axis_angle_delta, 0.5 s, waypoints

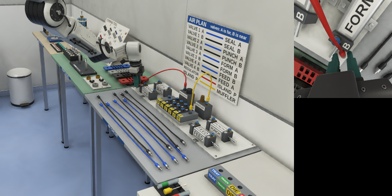R 991 86 900, 15 -4 -99, -94 -32 -13, 20. Base. Camera -377 -982 1615, 73 53 -42, 61 -79 5

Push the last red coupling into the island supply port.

position: 0.0 0.0 -0.1; gripper: 0.2
base: 0.0 0.0 0.0
